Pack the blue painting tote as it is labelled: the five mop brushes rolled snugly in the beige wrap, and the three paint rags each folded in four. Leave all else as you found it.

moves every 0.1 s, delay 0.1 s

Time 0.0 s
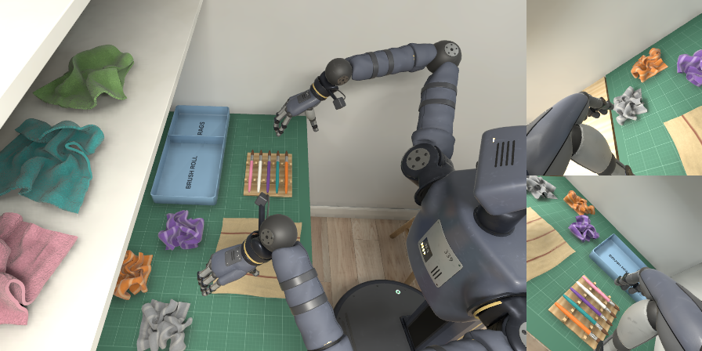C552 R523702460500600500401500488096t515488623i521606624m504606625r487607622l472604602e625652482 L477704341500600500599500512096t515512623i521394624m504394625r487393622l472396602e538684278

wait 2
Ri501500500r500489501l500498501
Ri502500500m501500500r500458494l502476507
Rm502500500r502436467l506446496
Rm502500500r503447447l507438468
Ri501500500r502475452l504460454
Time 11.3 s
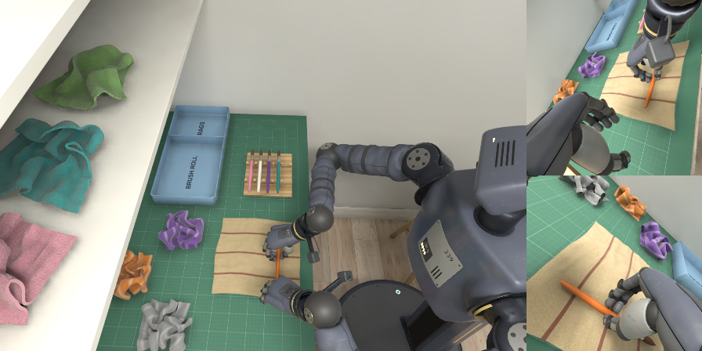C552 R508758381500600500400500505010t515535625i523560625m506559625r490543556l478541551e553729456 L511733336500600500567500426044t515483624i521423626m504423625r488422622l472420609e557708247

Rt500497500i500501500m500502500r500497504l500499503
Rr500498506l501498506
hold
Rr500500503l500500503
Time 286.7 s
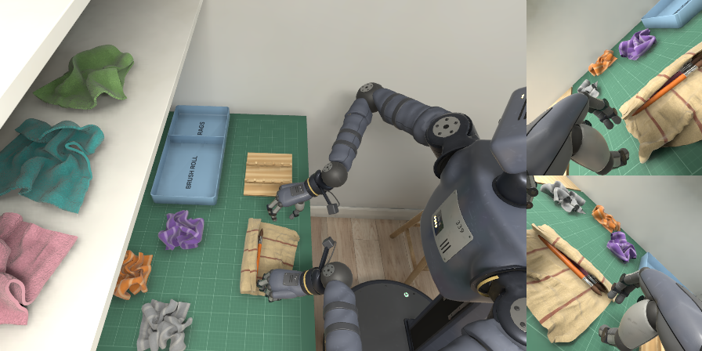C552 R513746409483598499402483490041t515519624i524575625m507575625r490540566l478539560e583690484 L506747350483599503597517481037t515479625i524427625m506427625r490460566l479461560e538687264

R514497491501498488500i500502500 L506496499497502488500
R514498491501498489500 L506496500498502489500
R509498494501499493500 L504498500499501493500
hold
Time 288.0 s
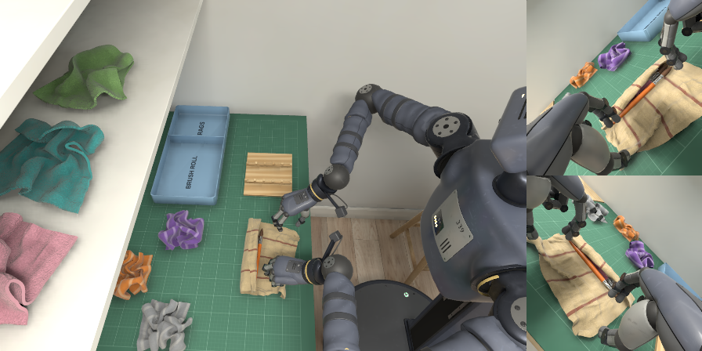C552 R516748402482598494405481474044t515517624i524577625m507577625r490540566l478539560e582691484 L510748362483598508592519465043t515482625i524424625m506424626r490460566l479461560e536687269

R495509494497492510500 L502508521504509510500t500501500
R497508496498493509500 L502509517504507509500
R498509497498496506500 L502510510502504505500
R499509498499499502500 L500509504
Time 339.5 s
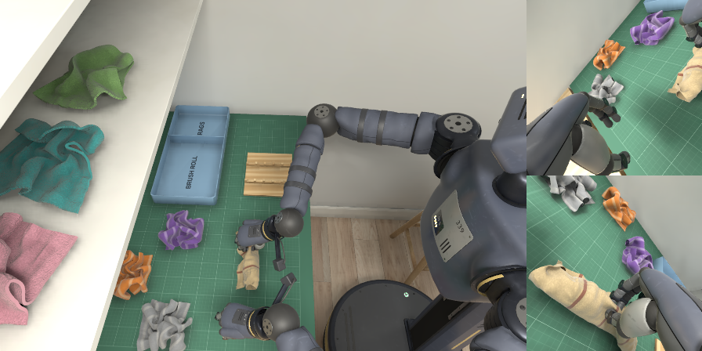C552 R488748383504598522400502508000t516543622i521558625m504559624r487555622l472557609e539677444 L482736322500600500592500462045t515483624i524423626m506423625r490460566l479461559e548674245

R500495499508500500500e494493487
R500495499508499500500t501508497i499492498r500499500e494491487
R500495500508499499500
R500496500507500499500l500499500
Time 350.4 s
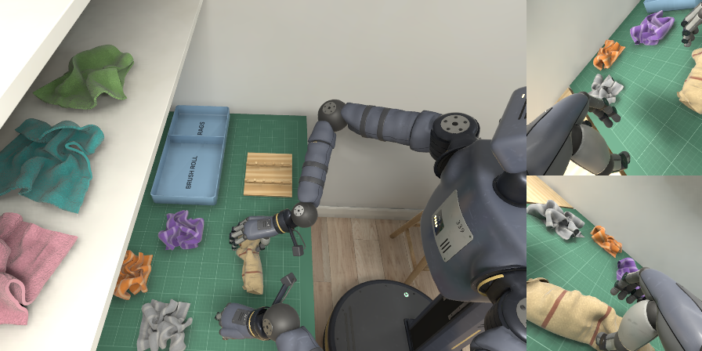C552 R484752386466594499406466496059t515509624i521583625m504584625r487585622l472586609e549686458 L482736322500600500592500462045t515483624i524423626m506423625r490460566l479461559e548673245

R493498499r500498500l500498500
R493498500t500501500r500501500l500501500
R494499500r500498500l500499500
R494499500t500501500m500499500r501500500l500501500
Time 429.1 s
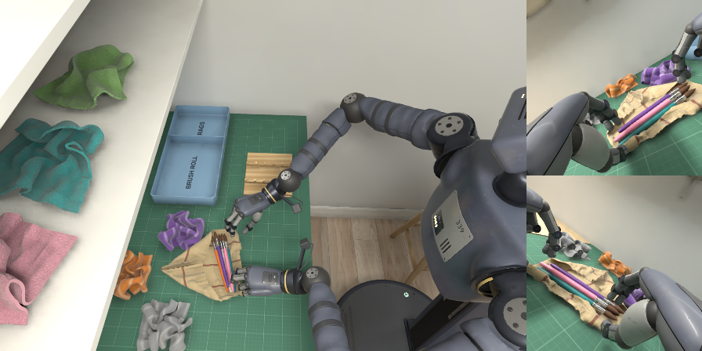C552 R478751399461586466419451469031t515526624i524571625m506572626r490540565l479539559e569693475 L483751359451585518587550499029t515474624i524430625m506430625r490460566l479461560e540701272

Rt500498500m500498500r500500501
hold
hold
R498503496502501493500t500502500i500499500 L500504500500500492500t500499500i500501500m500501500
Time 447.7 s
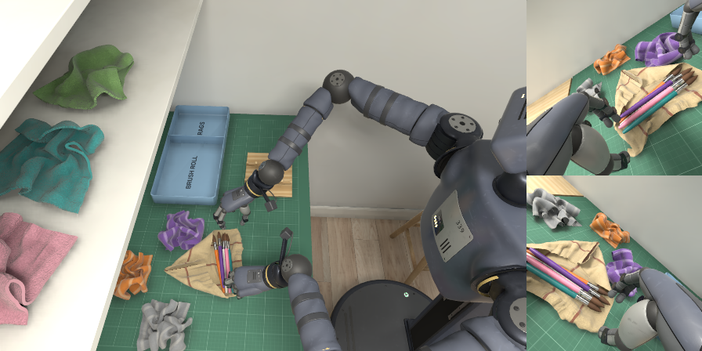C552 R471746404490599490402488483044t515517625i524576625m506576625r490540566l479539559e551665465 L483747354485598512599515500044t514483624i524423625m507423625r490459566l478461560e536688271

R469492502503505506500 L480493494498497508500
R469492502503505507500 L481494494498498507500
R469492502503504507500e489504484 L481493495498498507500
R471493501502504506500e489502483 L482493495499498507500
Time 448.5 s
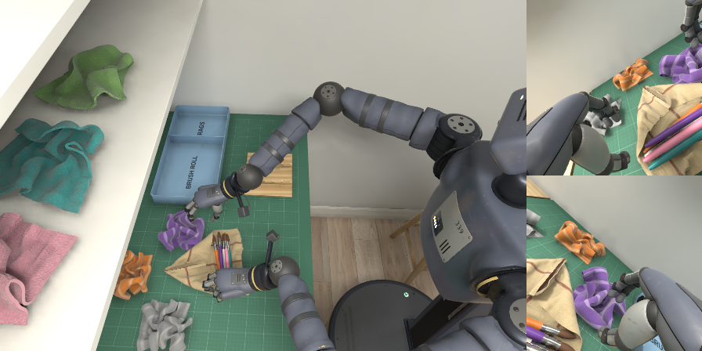C552 R451741405476597498403476491044t515517625i524576625m506576625r490540566l479539559e543667455 L469743350469595508595530504045t514483624i524423625m507423625r490459566l478461560e535688273

hold
hold
R495507491500503499500t500504500i500499500m500499500
R490514484500506498500t501507499i500497500m500497500r500500498l500500498
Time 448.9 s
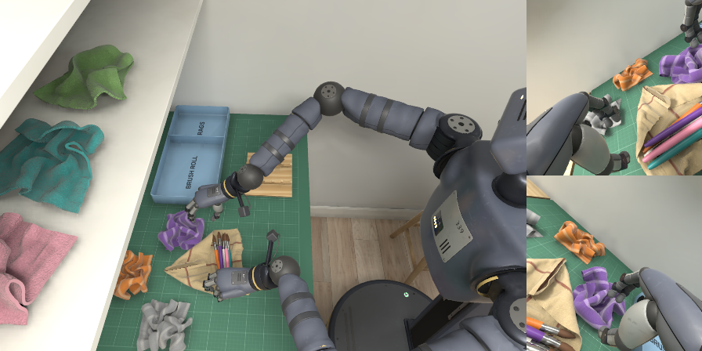C552 R451741405476597498403476492044t515517625i524576625m506576625r490540566l479539559e543667455 L469743351469595508595531504045t514483624i524423625m507423625r490459566l478461560e535688273

R489517480500507497500t500502500i500499500m500499500r499500500l500500501
R490517483500506498500t500505499i500497499m500497499r500500499l501500500
R494514489500504499500t500499500i500498500m500498500r500500501l500500501
R497511496t500503500m500498500 L500499500
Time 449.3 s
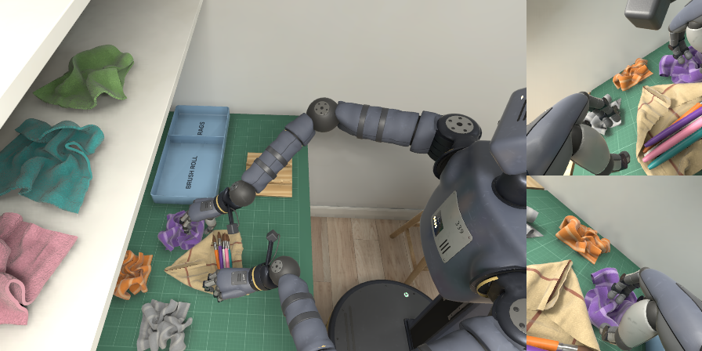C552 R446749397479598500402479500036t515523624i524574625m506574625r490540565l479539559e538672444 L469743350469595508595530504045t514483624i524423625m507423625r490459566l478461560e535688273

R499510499t500505499i500497500m500497500r500500497l500500498
R500511499t500499500i500499500m500499500r500500501l500500501
R500511499r500500501e499505495
R500510499
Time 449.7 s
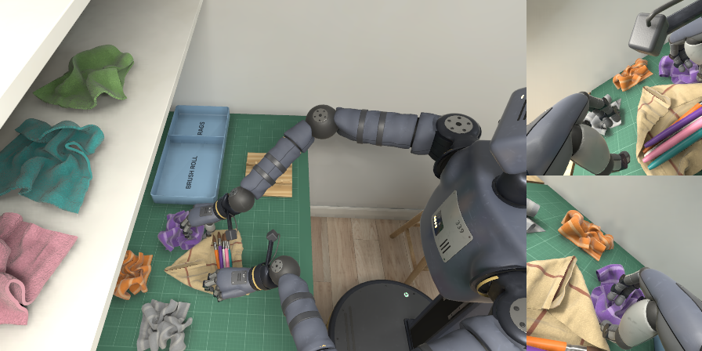C552 R446753397479598500402479501031t515525624i524571625m506571625r490540565l478539559e538676441 L469743351469595508595530504045t514483624i524423625m507423625r490459566l478461560e535688273

R500506499i500501500m500501500
hold
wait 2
Rt500504500i500496500m500496500
hold
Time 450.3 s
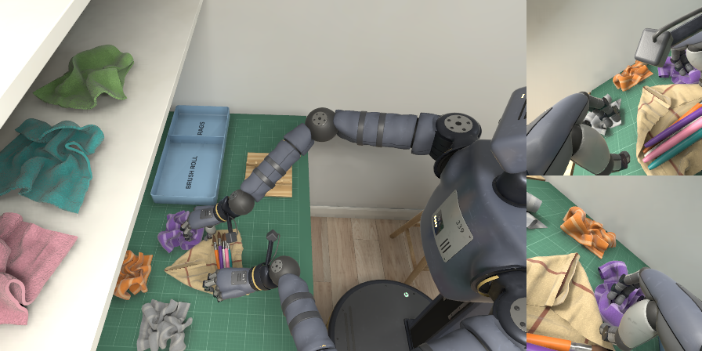C552 R446756396479598500402479501035t515522624i524572625m506572625r490540566l478539560e537677440 L469743350469595508595530504045t514483624i524423625m507423625r490459566l478461560e535687273

Ri500496500m500496500
Rt500503500i500496500m500496500
Rt500503500i500496500m500496500
Ri500496500m500496500
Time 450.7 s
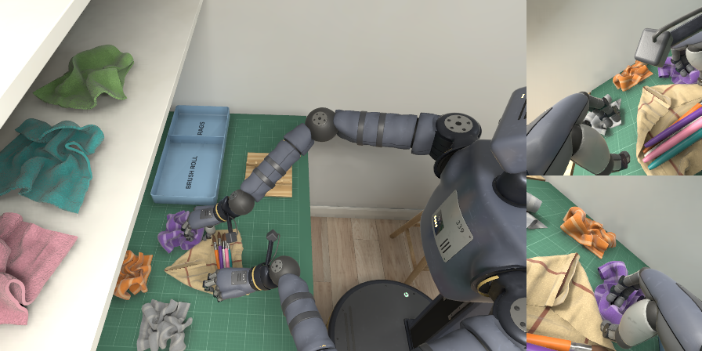C552 R446756396479598500402479501027t515526624i524568625m506568625r490540566l478539560e537677440 L469743350469595508595530504045t514483624i524423625m507423625r490459566l478461560e535687273

Rt500503500i500496500m500496500
Rt500503500i500496500m500496500
Rt500503500i500496500m500495500
Rt500503500i500496500m500495500
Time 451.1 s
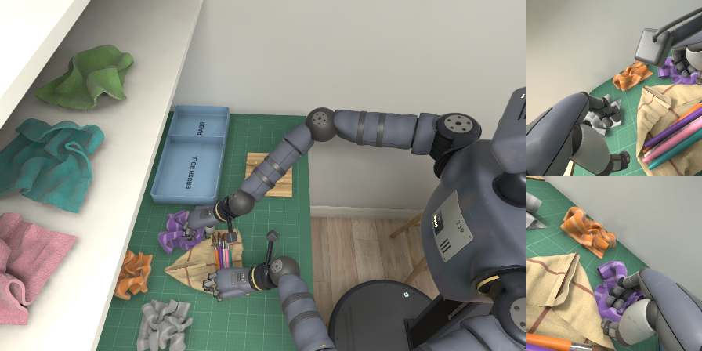C552 R446756396479598500402479501018t515529624i524563625m506563625r490540566l478539560e537677440 L469743350469595508595530504045t514483624i524423625m507423625r490459566l478461560e535687273

Rt500503500i500496500m500495500
Rt500503500i500495500m500495500
Rt500503500i500495500m500495500
Rt500504500i500495500m500495500
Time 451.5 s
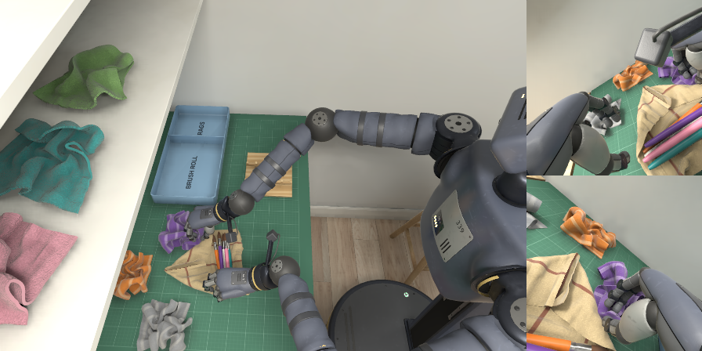C552 R446756396479598500402479501009t515533624i524558625m506557625r490540566l478539560e537677440 L469743350469595508595530504045t514483624i524423625m507423625r490459566l478461560e535687273

Ri500495500m500495500
Rt499504500i500495500m500495500
Rt499504500i500495499m500495500
Rt500504500i500495499m500495500
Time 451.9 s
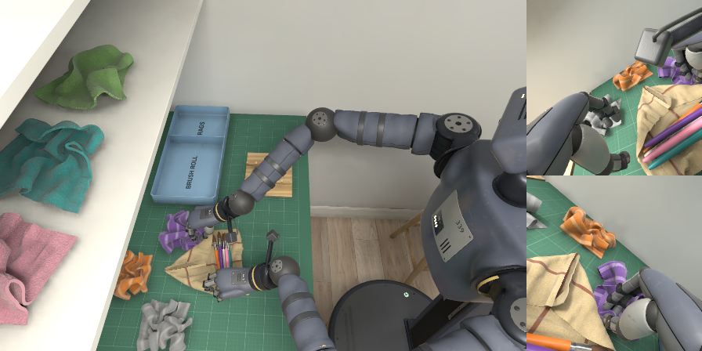C552 R446756396479598500402479501000t515536624i524552626m506551626r490540566l478539560e537677440 L469743350469595508595530504045t514483624i524423625m507423625r490459566l478461560e535687273

Rt500506500
Rt500507499
Rt500506498i498498499m499496498l501500499
Rt500511496i498495498m499493496r500500498l501500498
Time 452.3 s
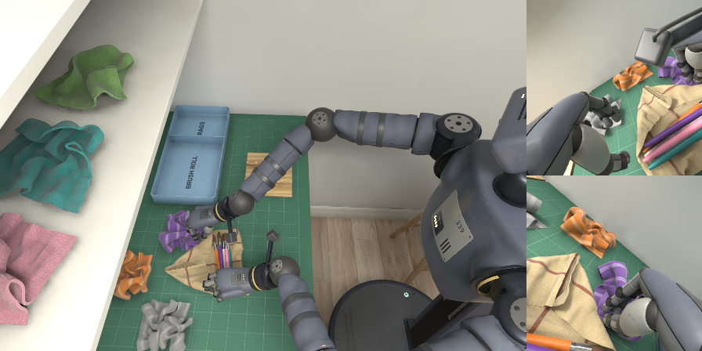C552 R446756396479598500402479501000t515537626i525549625m507550627r490540566l478539560e537677440 L469743350469595508595530504045t514483624i524423625m507423625r490459566l478461560e535687273

Rt501514496i498494498r500500497l501500497
Rm499493496
Rr500500497l501500497
Rt501513496r500500497
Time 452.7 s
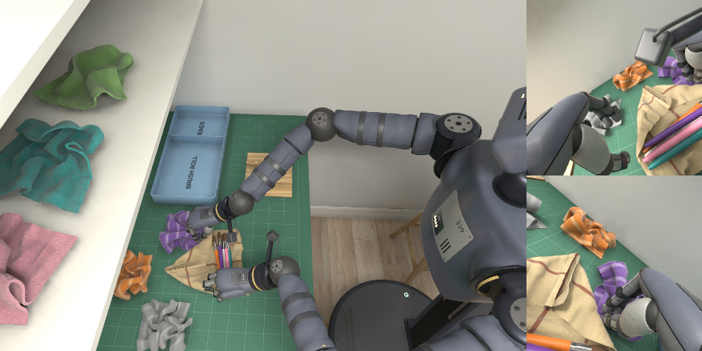C552 R446756396479598500402479501000t515537625i525548625m507550627r490540564l479539557e537677440 L469743350469595508595530504045t514483624i524423625m507423625r490459566l478461560e535687273

Rl500500498
Rr500500497l500500498
Rl500500498
Rr500500497l500501498
Rl500501498
Rr499501498l500501498
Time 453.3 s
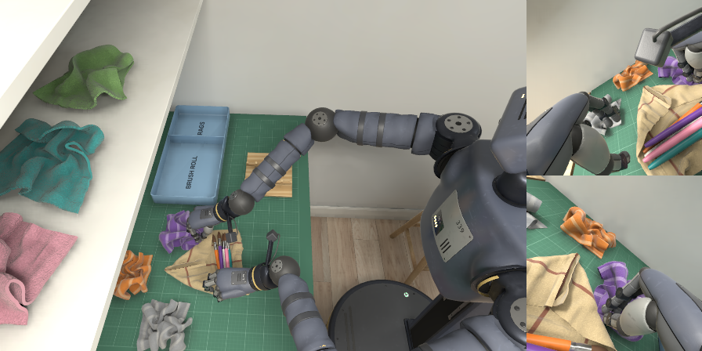C552 R446756396479598500402479501000t515537625i524547625m506550627r491540559l479540553e537677440 L469743350469595508595530504045t514483624i524423625m507423625r490459566l478461560e535687273

hold
Rl500501499
Rr500501499
Rl500501499
Rr500502499
R499498501500500501500
R497494502500500503500
R496492503500500505500
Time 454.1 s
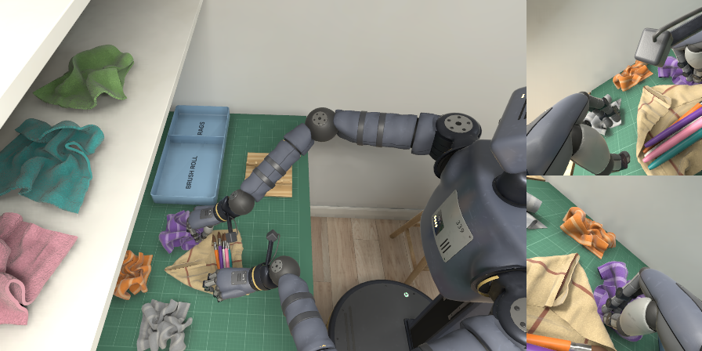C552 R446755397479598500402479501000t515537625i524547625m506550627r490542556l478542551e538677440 L469743350469595508595530504045t514483624i524423625m507423625r490459566l478461560e535687273

R495491503500500505500
R493494504500500505500
R491496504500500505500
R489499504500500505500
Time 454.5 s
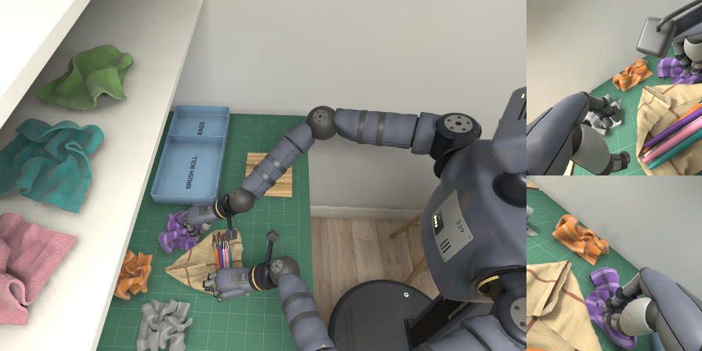C552 R443752398472596500404472501000t515537625i524547625m506550627r490542556l478542551e538678442 L469743350469595508595530504045t514483624i524423625m507423625r490459566l478461560e535687273

R488499504500500505500
R488500504500500504500
R489500505500500504500
R489499504500500505500
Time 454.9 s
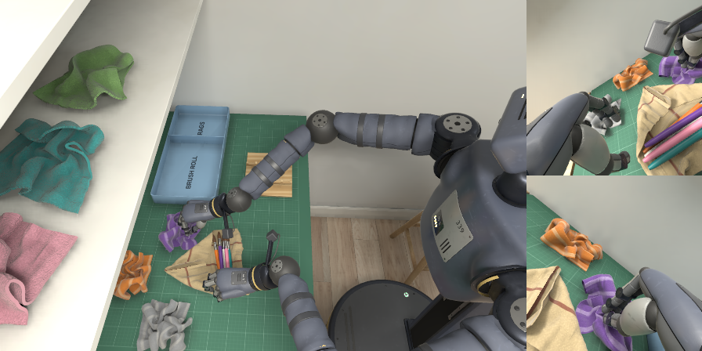C552 R438752400466594500406466501000t515537625i524547625m506550627r490542556l478542551e538681440 L469743350469595508595530504045t514483624i524423625m507423625r490459566l478461560e535687273

R488499505500500505500
R488500504500500505500
R489500505500500505500e499505493
R492500503500500504500
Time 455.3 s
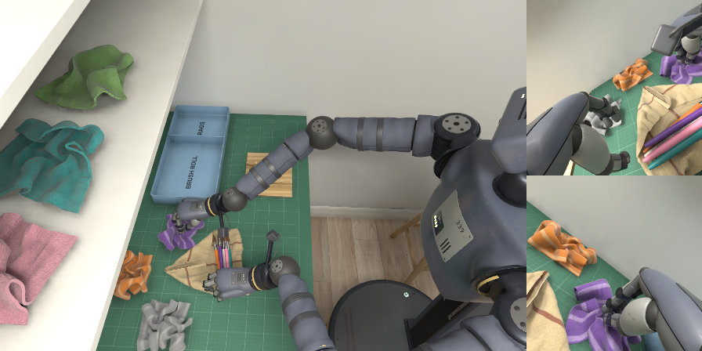C552 R432751402459591500409459501000t515537625i524547625m506550627r490542556l478542551e538684438 L469743350469595508595530504045t514483624i524423625m507423625r490459566l478461560e535687273

R496499501
hold
hold
R500500501
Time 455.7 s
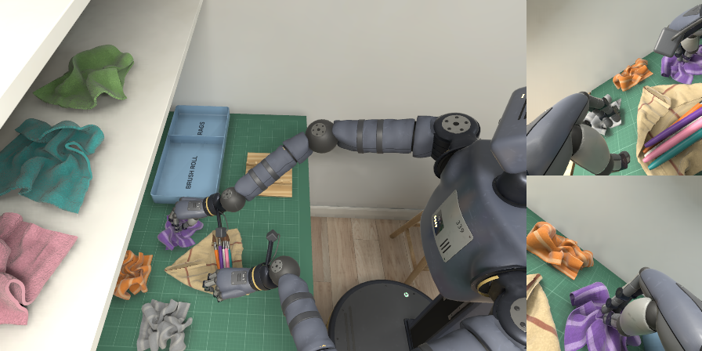C552 R430751403456590500410456501000t515537625i524547625m506550627r490542556l478542551e538685436 L469743350469595508595530504045t514483624i524423625m507423625r490459566l478461560e535687273

hold
R501495501
R503486502
R504479503
R504477504
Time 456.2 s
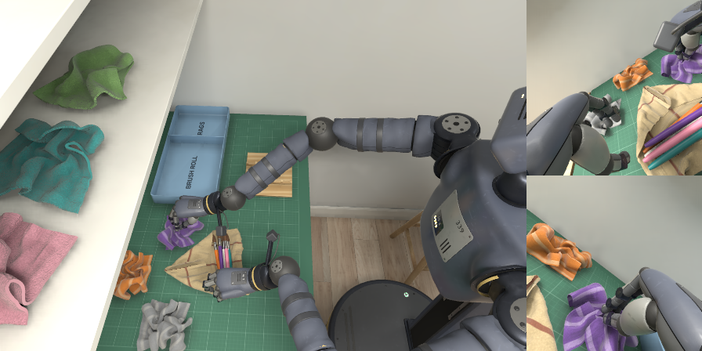C552 R430749403456590500410456501000t515537625i524547625m506550627r490542556l478542551e538683438 L469743350469595508595530504045t514483624i524423625m507423625r490459566l478461560e535687273

R504478504
R503478504
R504477504
R506476505e503481513
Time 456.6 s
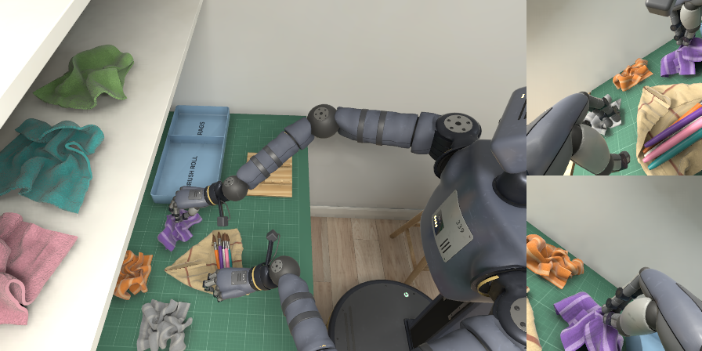C552 R432739405456590500410456501000t515537625i524547625m506550627r490542556l478542551e539677444 L469743350469595508595530504045t514483624i524423625m507423625r490459566l478461560e535687273

R508474506500500501500e504482515
R510472507500500503500e508483519
R512470508500500504500e510484521
R513469508500500504500
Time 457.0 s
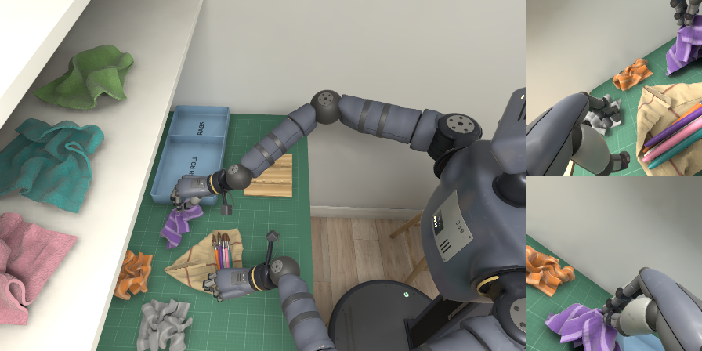C552 R435728407454589500411454501000t515537625i524547625m506550627r490542556l478542551e541669451 L469743350469595508595530504045t514483624i524423625m507423625r490459566l478461560e535687273

R513470508500500504500
R513470508500500504500
R513470508500500503500
R512470509500500503500e513483516
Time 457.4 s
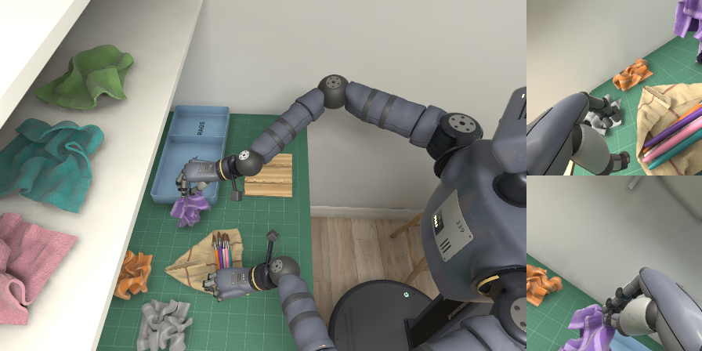C552 R441714411448586501414448501000t515537625i524547625m506550627r490542556l478542551e547664460 L469743350469595508595530504045t514483624i524423625m507423625r490459566l478461560e535687273

R513470509500500504500
R513470508500500504500
R510476506500500503500 L500499500499500501500
R505489502
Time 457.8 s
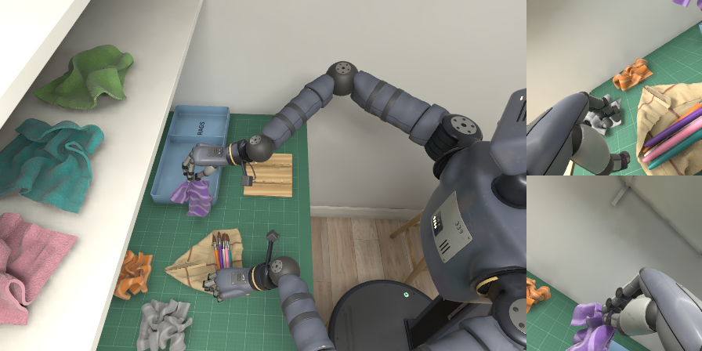C552 R446701415444583501417444501000t515537625i524547625m506549627r490542556l478542551e553658467 L469743350469595508595530504045t514483624i524423625m507423625r490459566l478461560e534688272

L500500500500500500500
L500500500
L500500500
hold
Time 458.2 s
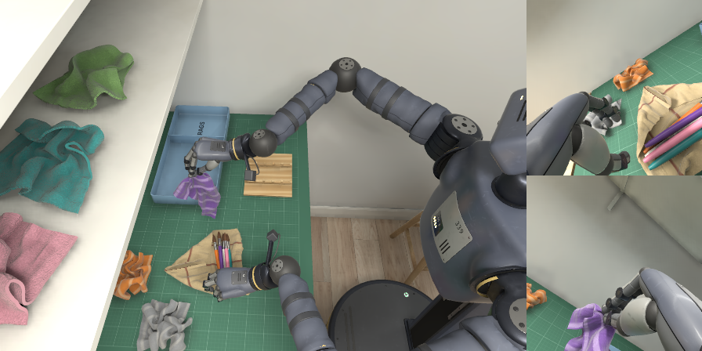C552 R447698415443582501418443501000t515537625i524547625m506549627r490542556l478542551e554657468 L469743350469595507595531504045t514483624i524423625m507423625r490459566l478461560e534688273

hold
hold
R500500500
hold
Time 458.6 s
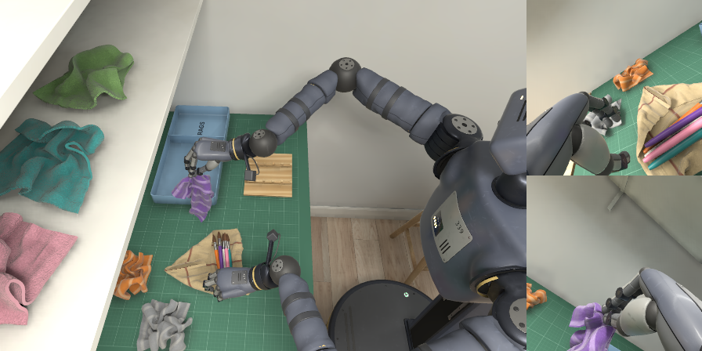C552 R447698415443582501418443501000t515537625i524547625m506549627r490542556l478542551e554657468 L469743351469595507595531504045t514483624i524423625m507423625r490459566l478461560e534688273

hold
hold
hold
hold
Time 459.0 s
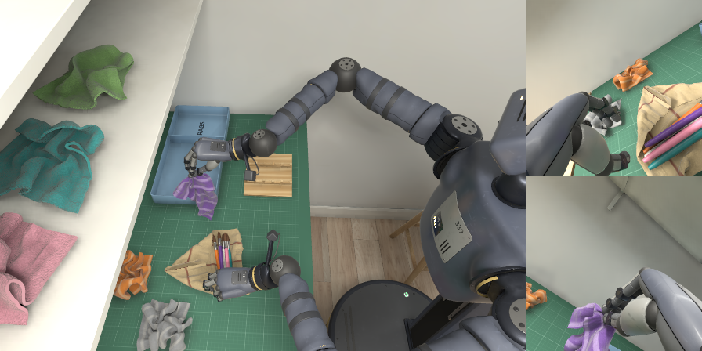C552 R447698415443582501418443501000t515537625i524547625m506549627r490542556l478542551e554657468 L469743351469595507595531504045t514483624i524423625m507423625r490459566l478461560e534688273

hold
hold
hold
hold
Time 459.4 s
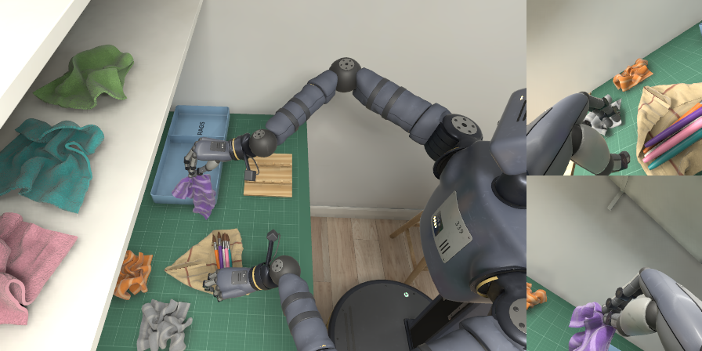C552 R447698415443582501418443501000t515537625i524547625m506549627r490542556l478542551e554657468 L469743351469595507595531504045t514483624i524423625m507423625r490459566l478461560e534688273

hold
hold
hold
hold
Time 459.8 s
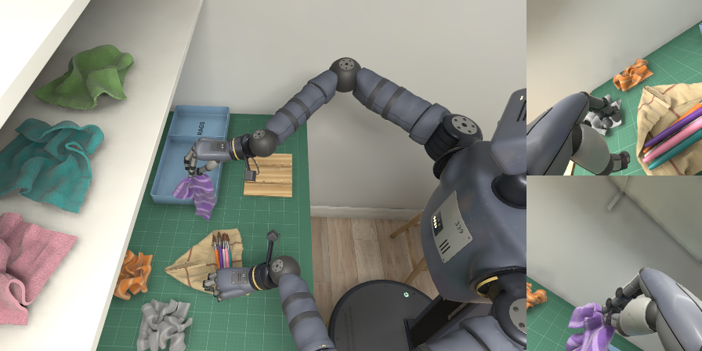C552 R447698415443582501418443501000t515537625i524547625m506549627r490542556l478542551e554657468 L469743351469595507595531504045t514483624i524423625m507423625r490459566l478461560e534688273

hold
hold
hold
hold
